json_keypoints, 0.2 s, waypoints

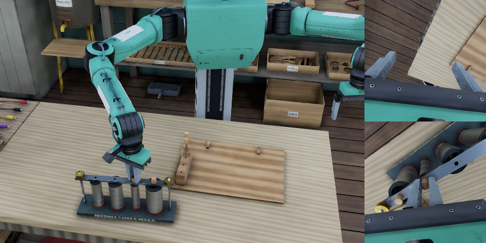R 745 -384 935, 0 0 -100, -57 -82 0, 15. L 622 356 1048, 0 0 -100, 0 -100 0, 110. Camera 1808 -307 1923, -81 6 -59, 8 100 -1
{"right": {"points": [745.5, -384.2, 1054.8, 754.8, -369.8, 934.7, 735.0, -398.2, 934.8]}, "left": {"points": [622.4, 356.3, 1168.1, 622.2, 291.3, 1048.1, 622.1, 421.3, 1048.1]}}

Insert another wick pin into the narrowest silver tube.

{"right": {"points": [744.4, -384.3, 1053.4, 760.0, -362.9, 933.5, 730.0, -404.9, 933.2]}, "left": {"points": [622.8, 356.2, 1167.9, 622.5, 291.1, 1048.0, 622.6, 421.0, 1047.9]}}
